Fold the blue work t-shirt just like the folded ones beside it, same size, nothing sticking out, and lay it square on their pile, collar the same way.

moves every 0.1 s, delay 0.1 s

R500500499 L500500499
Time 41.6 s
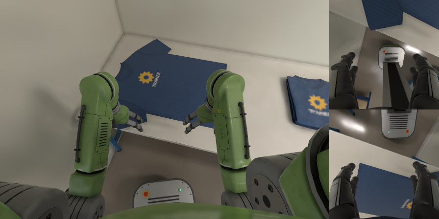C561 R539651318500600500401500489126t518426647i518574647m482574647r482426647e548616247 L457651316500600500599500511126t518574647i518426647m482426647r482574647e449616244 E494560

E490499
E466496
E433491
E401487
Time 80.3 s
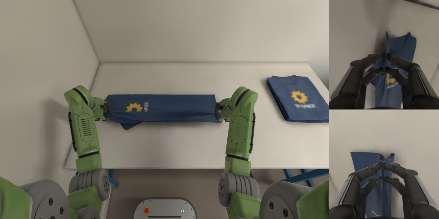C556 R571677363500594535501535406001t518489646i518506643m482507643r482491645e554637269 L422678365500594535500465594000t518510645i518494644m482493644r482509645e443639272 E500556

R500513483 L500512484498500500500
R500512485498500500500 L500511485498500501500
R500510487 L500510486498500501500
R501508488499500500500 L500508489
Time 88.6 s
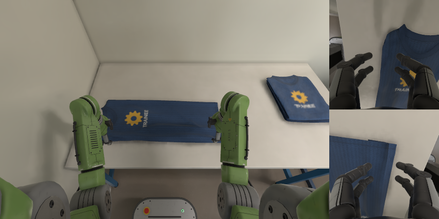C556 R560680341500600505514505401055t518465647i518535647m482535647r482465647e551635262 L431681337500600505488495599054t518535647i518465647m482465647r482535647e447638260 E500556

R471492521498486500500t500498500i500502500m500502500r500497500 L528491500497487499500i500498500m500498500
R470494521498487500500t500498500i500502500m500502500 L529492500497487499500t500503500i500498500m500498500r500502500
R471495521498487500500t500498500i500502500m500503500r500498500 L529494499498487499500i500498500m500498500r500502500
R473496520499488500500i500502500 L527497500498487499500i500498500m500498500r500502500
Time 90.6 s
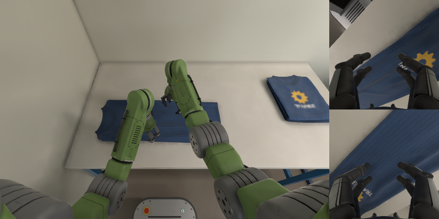C556 R511677377500600499577500436061t518461647i518539647m482539647r482462647e533618302 L479678338499600500423500564061t518538647i518462647m482462647r482539647e457638268 E500556

R500499499
hold
hold
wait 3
R501499499
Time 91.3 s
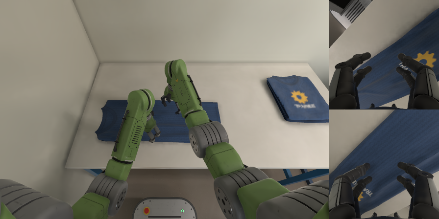C556 R511678377500600500577500437061t518461647i518539647m482539647r482462647e533618303 L479678338500600500423500564061t518538647i518462647m482462647r482539647e457638268 E500556

hold
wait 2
B500498502
B501491509
L501499499 B503482519
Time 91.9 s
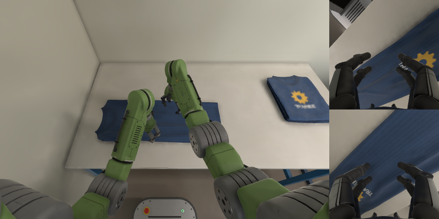C556 R511678377500600500577500437061t518461647i518539647m482539647r482462647e534618303 L479678338500600500423500564061t518538647i518462647m482462647r482539647e458638268 E500556

B505473529
B507464537
B508456545
B509449552
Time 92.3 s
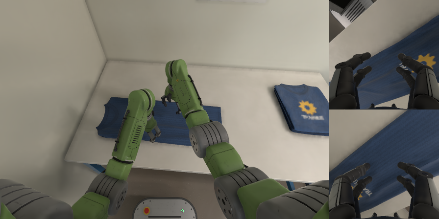C556 R512678377500600500577500437061t518461647i518539647m482539647r482462647e533618302 L480678338500600500423500564061t518538647i518462647m482462647r482539647e456638269 E500556

B511445558
B512441562
B513439564
B513438566
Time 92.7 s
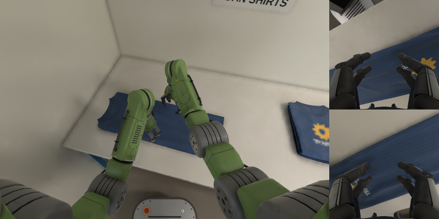C556 R511678377500600500577500437061t518461647i518539647m482539647r482462647e533618303 L479678338500600500423500564061t518538647i518462647m482462647r482539647e457638268 E500556

B513438566
B512439563
B511443559
B510448555
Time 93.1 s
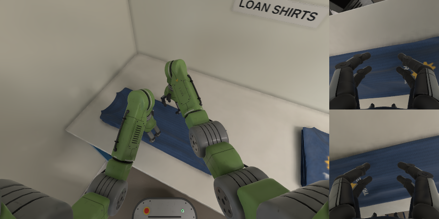C556 R511678377500600500577500437061t518461647i518539647m482539647r482462647e531618302 L479678338500600500423500564061t518538647i518462647m482462647r482539647e454638269 E500556

B509454549
B507461540
B506469532
B504478523
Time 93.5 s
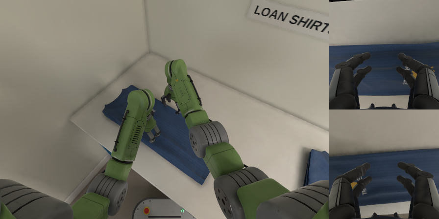C556 R510678377500600500577500437061t518461647i518539647m482539647r482462647e531618302 L478678338499600500423500564061t518538647i518462647m482462647r482539647e454638268 E500556

B502488513
hold
hold
hold
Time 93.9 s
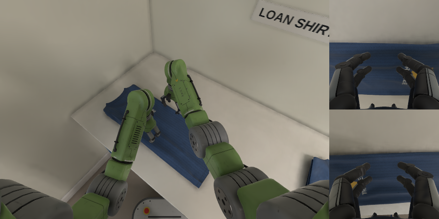C556 R510678377500600500577500437061t518461647i518539647m482539647r482462647e532618302 L478678338499600500423500564061t518538647i518462647m482462647r482539647e456638267 E500556

hold
hold
hold
hold
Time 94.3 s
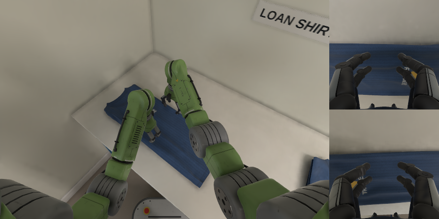C556 R511678377500600500577500437061t518461647i518539647m482539647r482462647e533618303 L479678338500600500423500564061t518538647i518462647m482462647r482539647e457638268 E500556

hold
hold
R499501499 L499501499
R500504499 L500504499
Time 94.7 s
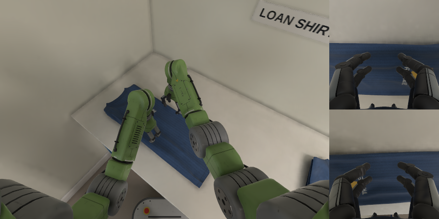C556 R511678377500600500577500437061t518461647i518539647m482539647r482462647e533618303 L479678338500600500423500564061t518538647i518462647m482462647r482539647e457638268 E500556

R500507500 L500507500
R500510501 L500510500
R499514501 L499514499500499500500
R499516500 L498517499
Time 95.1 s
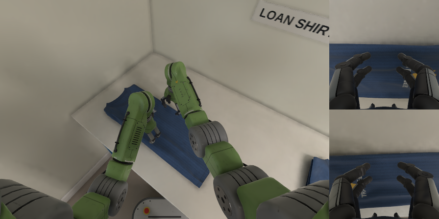C556 R511682378500600500577500437061t518461647i518539647m482539647r482462647e532618303 L479682338499600499423500564061t518538647i518462647m482462647r482539647e456640267 E500556

R499517500 L498517500501499499500
R499516500501499500500 L499516500
R500515500 L499514499
R500513500 L500512499
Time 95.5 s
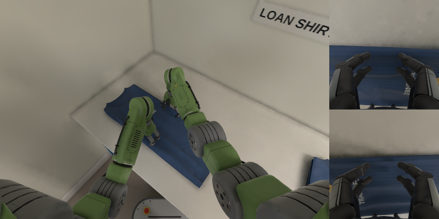C556 R510689378500600500578500437061t518461647i518539647m482539647r482462647e532620304 L478689338500600500422500563061t518538647i518462647m482462647r482539647e456643266 E500556

R500510500 L500511499
R500509499 L500510499
R500508499 L500508499
R500506499 L500507499
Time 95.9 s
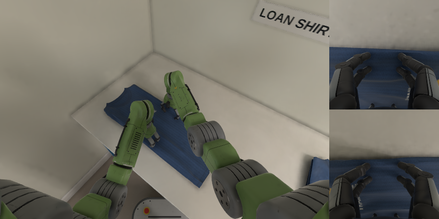C556 R510695378500600500578500437061t518461647i518539647m482539647r482462647e532621305 L478695338500600500422500563061t518538647i518462647m482462647r482539647e456644265 E500556

R501505498 L500505499
R501504498 L500503499t500501500
Rt501499500r500499500 L500503499i500499500
R501503499 Lm500499500
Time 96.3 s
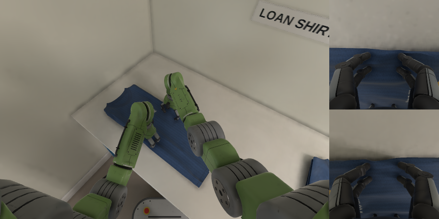C556 R510696379500600501578500437061t518461647i518538647m482539647r482461647e532621306 L478696339500600500422500563060t518538647i518462647m482462647r482539647e456645266 E500556

hold
Ri500501500 Lt500502500
Lt500502499m500499500
Li500499500
Rt500502500i500499500m500498500r500501500 Lt500501500i500500499m500500499
Rt500507500i500490499m500490499r500510499 Lt500493500i500510499m500510499r500490499
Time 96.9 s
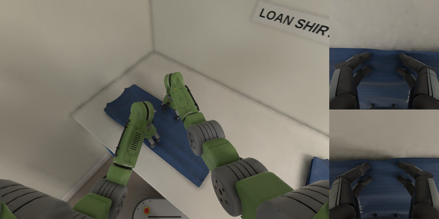C556 R510696379500600500578500437061t519461646i518538647m482539647r482462647e532621306 L478696339501600500422500563061t518539646i518461646m482461646r482539647e456645266 E500556

Rt500514498i500480496m500479496r500520496 Lt500486498i500520496m500520496r500480496
Rt500518496i500474494m500474494r500526494 Lt500480496i500527494m500527494r500472493
R500502498t500513497i500482496m500482496r500518496 Lt500486497i500519496m500519496r500481495
Rt500503500i500496500m500496500r500504500 Lt500497500i500505500m500505500r500495499
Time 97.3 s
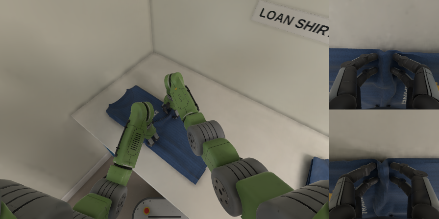C556 R510697379500600500578500437025t519477644i518518642m482518643r482482643e532621305 L478697339500600500422500563024t518522643i518482642m482482642r482518642e456645265 E500556

Rt500491503i500512504m500511504r500489504 Lt500509503i500488504m500488504r500511504
Rt500486503i500519504m500519504r500481504 Lt500514504i500480505m500481505r500518505
Rt500487502i500519503m500518503r500482503 Lt500513503i500481504m500481504r500518504
Rt499490501i500515502m500515502r500485502 Lt500511502i500485502m500485502r500515502
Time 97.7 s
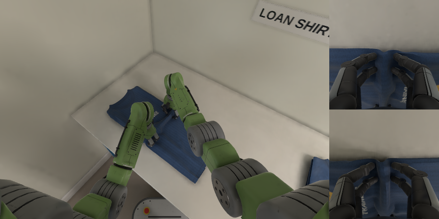C556 R510696379500600501578501437042t519469646i518527645m482527645r482473646e532621305 L478696339500600500422500563041t518530646i518473646m482473646r482527646e456645265 E500556

Ri500511501m500511501r500489501 Lt500508501i500489501m500488501r500511501
Ri500508501m500509501r500491501 Lt500506500i500492500r500508501
Ri500502500m500502500r500498500 Lm500492500r500507501
Rt500509499i500486498m500486498r500514498 Lt500497499i500504499m500504499r500496499
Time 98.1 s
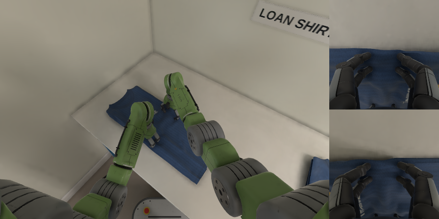C556 R510696379500600500578500437060t518462647i518538647m482538646r482462647e532621306 L478696339500600500422500563059t518537647i518462647m482463647r482536647e456645266 E500556

Rt500519496i500472493m500471493r500529493 Lt500485497i500521496m500520496r500481496
Rt500528492i500461487m500461487r500539487 Lt500475494i500534490m500534490r500467490
Rt500522493i500472490m500471490r500529490 Lt500474492i500536487m500535487r500465487
Rt500509499i500490499m500489499r500511498 Lt500485496i500520494m500520494r500480494
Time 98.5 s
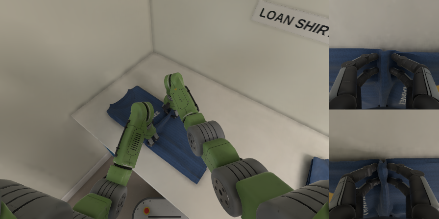C556 R510697378500600500578500437007t518485641i518508639m482511640r482489640e532621305 L478697338500600500422500563016t518518643i518486641m482486641r482514641e456645265 E500556

Rt500502502i500500504m500496502r500504502 Lt500496501i500503502m500506501r500494501
Rt500500502i500503504m500499502r500501502 Lt500501503i500497504m500501503r500499503
Rt500500501m500499501r500501501 Lt500501503i500496504m500499503r500501503
Rt500499501i500503502m500500501r500499501 Lt500502502i500495503m500498502r500502502
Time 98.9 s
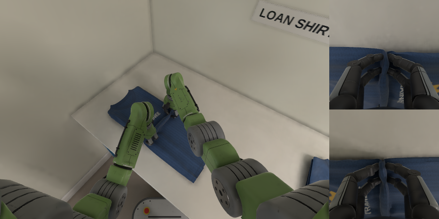C556 R510696379500600500578500437009t518485644i518510643m482512644r482489643e532621305 L478696339500600500422500563007t518513644i518490642m482488644r482511643e455645265 E500556

Rt500493502i500510503m500507502r500492503 Lt500508502i500490503m500492502r500508502
Rt500487502i500517503m500515502r500484503 Lt500514502i500483503m500485502r500516503
Rt500486501i500518502m500518502r500483502 Lt500515502i500483503m500483502r500517503
Rt501488501i500516501m500517501r500484501 Lt500513501i500485502m500484502r500516502
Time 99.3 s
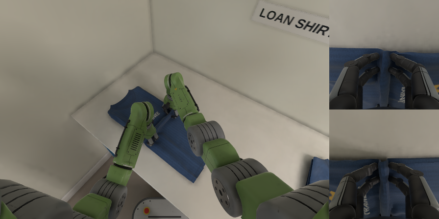C556 R510696379500600500578500437028t518477646i518520646m482520645r482480646e532621305 L478696339500600500422500563027t518522646i518479646m482480645r482521645e456645265 E500556

Rt501492501i500513501m500513501r500487501 Lt500510501i500489501m500487501r500512501
Rt501494501i500510501m500510501r500490501 Lt500507500i500492500m500490500r500510500
Li500494500m500493500
Rt500501499i500500501m500501500r500499500 Lt500497499i500505499m500504499r500496499
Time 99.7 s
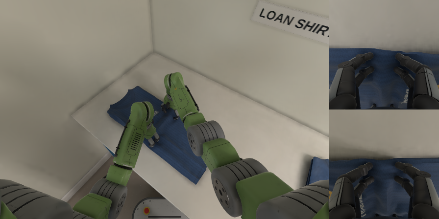C556 R510696379500600500578500437051t519466647i518534646m482534646r482467646e532621306 L478696339500600500422500563050t518533646i518467646m482467646r482533646e456645266 E500556

Rt499513497i500483497m500484497r500517497 Lt500485497i500521495m500521496r500479496
Rt499523494i500469491m500469491r500531491 Lt500476493i500534488m500534489r500466489
Rt500527491i500462484m500462485r500538485 Lt500474491i500535485m500536485r500464485
Rt500519494i500474490m500474490r500526490 L500500499t500485496i500520493m500520493r500480493
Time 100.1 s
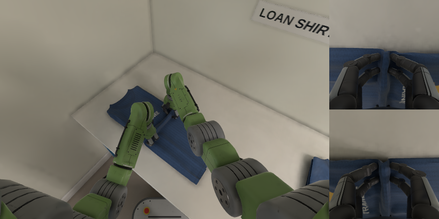C556 R510697378500600500578500437006t518486642i518509640m482511640r482489640e532621305 L478697338500600500422500563002t518512641i518494638m482490640r482510640e456645265 E500556

Rt500507499i500493499m500490498r500510498 Lt500497501i500503502m500507500r500492500
Rt500504500i500496501m500493500r500508499 Lt500499501i500501502m500505500r500494500
Rt500497502i500504503m500502502r500499502 Lt500505502i500493504m500497502r500503502
Rt500489503i500514505m500512504r500488504 Lt500511503i500484505m500488503r500513503
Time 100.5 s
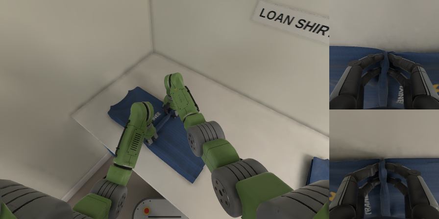C556 R510696379500600500578500437008t518486644i518510642m482512643r482488643e532621305 L478696338500600500422500563005t518514643i518492642m482489643r482511643e455645265 E500556

Rt500487503i500517504m500515504r500485504 Lt500513504i500481505m500485504r500516504
Rt500488502i500517503m500515503r500484503 Li500483503m500485503r500515503
Rt500492501i500513502m500512502r500487502 Lt500507501i500487502m500488502r500512502
Rt500495501i500510501m500510501r500490501 Lt500505501i500491502m500490502r500509502
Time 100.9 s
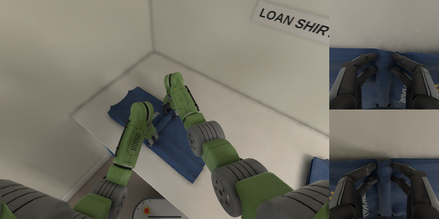C556 R510696379500600500578500437035t518473646i518525646m482524646r482476646e532621305 L478696339500600500422500563034t518525646i518475646m482476646r482524646e456645265 E500556

Ri500507501m500507501r500493501 Li500494501r500507501
Rt500499500i500501500m500501500r500499500 Lt501500500i500501500m500499500r500501500
Rt500511497i500484496m500484496r500516496 Lt500490497i500515496m500515496r500485496
Rt500521493i500470490m500470490r500530490 Lt500480493i500529490m500529490r500471490
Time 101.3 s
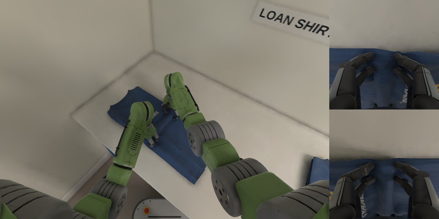C556 R510696379500600500578500437039t518472646i518527646m482527646r482474646e532621306 L478696339501600500422500563036t519525646i518473646m482474646r482526646e456645265 E500556

Rt500526490i500463484m500463484r500537484 Lt500474489i500537483m500537483r500463484
Rt500519493i500475489m500475489r500525489 Lt500483494i500524490m500524490r500477491
Rt500511497i500486495m500483494r500517494 Lt500492498i500510497m500514495r500487496
Rt500506499i500493499m500490498r500510497 Lt500497501i500505500m500508499r500493499
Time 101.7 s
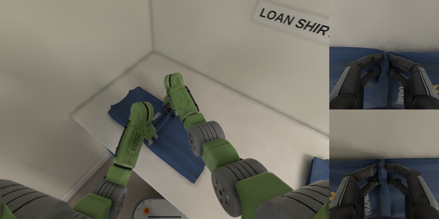C556 R510697378500600500578500437005t518487642i518508640m482511641r482490641e532621305 L478697338500600500422500563002t518510641i518492640m482490642r482510641e456645265 E500556

Rt500497502i500505503m500502502r500498502 Lt500506503i500494504m500496502r500504503
Rt500491503i500513505m500511504r500489504 Lt500511504i500486505m500489504r500511504
Rt500491503i500514505m500512504r500488504 Lt500512503i500485505m500487503r500513504
Rt500492502i500513503m500512503r500488503 Li500487503m500488503r500512503
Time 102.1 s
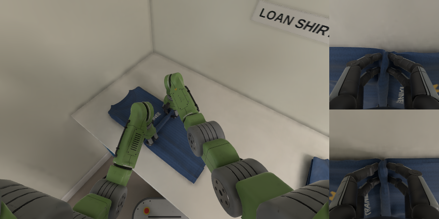C556 R510696379500600500578500437017t518482645i518515645m482516645r482485645e532621305 L478696338500600500422500563017t518518645i518484645m482484645r482516645e455645265 E500556

Rt500494502i500510502m500510502r500490502 Lt500506501i500491502m500491502r500509502
Ri500508502 Lt500504501i500493501m500493501r500507501
Rt500501500i500501501m500501501r500499501 Lt500499501i500500501m500499501r500501501
Rt500510497i500488497m500488497r500512497 Lt500495499i500508498m500507498r500493498
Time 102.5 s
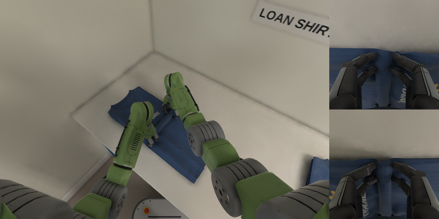C556 R510696379500600501578500437033t518475647i518524647m482524646r482476646e532621306 L478696339501600500422500563033t518524647i518475647m482476646r482524646e456645265 E500556

Rt500519493i500474490m500474490r500526490 Lt500485495i500523492m500522492r500478492
Rt500525489i500465483m500465483r500535483 Lt500476489i500535483m500534484r500466484
Rt500516494i500478490m500478490r500522490 Lt500481492i500527488m500527488r500473488
Rt500508498i500490497m500488496r500512496 Lt500492498i500511497m500514496r500487496
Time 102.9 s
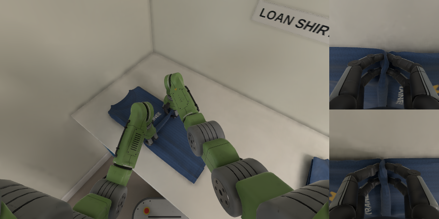C556 R510697378500600500578500437004t518488643i518508642m482510642r482490642e532621305 L478697338500600500422500563002t518511642i518493641m482491642r482509641e455645265 E500556

Rt500504500i500495500m500493499r500507499 Lt500497500i500505500m500508499r500493499
Rt500502500i500497500m500496500r500505500 Lt500498501i500502501m500505500r500496500
Rt500502500i500498500m500497500r500504500 Lt500498500i500501501m500504499r500496500
Rt500501500i500500501m500499500r500501500 Lt500500501i500498501m500501500r500499500
Rt500497501i500505501m500503501r500496501 Lt500504501i500494502m500495501r500504501
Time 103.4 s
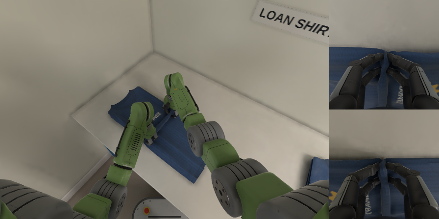C556 R510696379500600500578500437008t518487645i518511645m482512644r482489645e532621305 L478696339500600500422500563004t518512645i518492644m482490644r482510644e456645265 E500556

Rt500495501i500507502m500506502r500493502 Lt500506501i500490503m500492502r500508502
Rt500495501i500507502m500506502r500493502 Lt500506501i500491503m500492502r500508502
Rt500496501i500507502m500506502r500493502 Lt500505501i500492502m500492502r500507502
Ri500503501m500503501r500497501 Lt500500501i500497501m500497501r500502502
